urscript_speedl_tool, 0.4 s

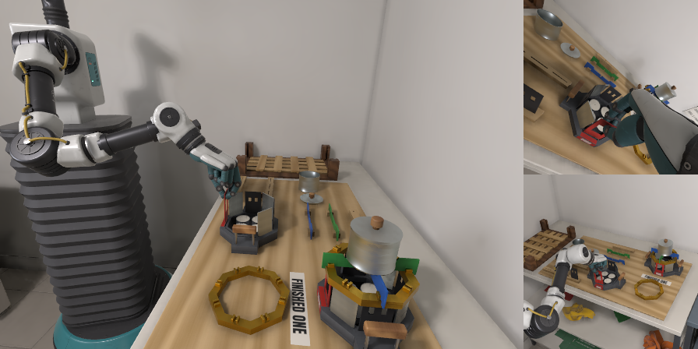R -87 279 613, 10 99 -6, 99 -10 -10, 0, tips 15 40 124, 23 51 125, 6 53 124, -10 42 56, -22 42 51. Base. Camera 391, 0 35 94, 100 -1 0

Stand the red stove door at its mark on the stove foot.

speedl(in_tool([0.000, -0.002, 0.005, -0.04, 0.01, 0.06]), a=5)
rq_move(255)
set_thumb([0.000, 0.000, 0.000])
set_index([0.000, 0.000, 0.000])
set_middle([0.000, 0.000, 0.000])
set_ring([0.000, 0.000, 0.000])
set_little([0.000, 0.000, 0.000])
set_base([0.000, 0.000, 0.000])
